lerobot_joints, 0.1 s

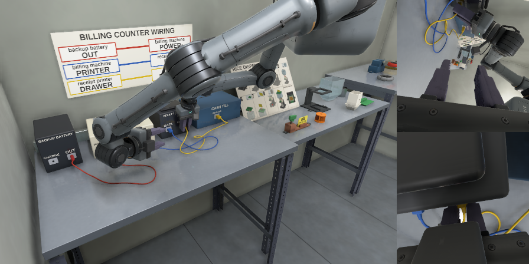R joints 8 14 -30 95 -20 -92 100, 451 -160 46, 19 -22 -96, -77 -64 0, 16. L joints 65 20 -112 37 -47 85 -81, 487 113 142, -40 -89 -22, -4 -22 97, 40. Torso joints 587. Base. Camera 250 851 560, 12 -88 -46, -99 -13 -1
{"right_j1.pos": 8.4, "right_j2.pos": 14.2, "right_j3.pos": -30.3, "right_j4.pos": 94.7, "right_j5.pos": -19.7, "right_j6.pos": -91.8, "right_j7.pos": 99.6, "right_grip.pos": 17, "left_j1.pos": 65.2, "left_j2.pos": 19.6, "left_j3.pos": -111.8, "left_j4.pos": 36.9, "left_j5.pos": -46.6, "left_j6.pos": 85.3, "left_j7.pos": -81.0, "left_grip.pos": 42, "t1.pos": 587.2, "forward.pos": 0.0, "left.pos": 0.0, "turn_left.pos": 0.0}

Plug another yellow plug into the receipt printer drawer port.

{"right_j1.pos": 9.1, "right_j2.pos": 15.0, "right_j3.pos": -30.5, "right_j4.pos": 94.5, "right_j5.pos": -19.5, "right_j6.pos": -91.4, "right_j7.pos": 99.6, "right_grip.pos": 0, "left_j1.pos": 65.2, "left_j2.pos": 18.9, "left_j3.pos": -112.0, "left_j4.pos": 36.0, "left_j5.pos": -46.1, "left_j6.pos": 85.7, "left_j7.pos": -80.6, "left_grip.pos": 42, "t1.pos": 587.5, "forward.pos": 0.0, "left.pos": 0.0, "turn_left.pos": 0.0}
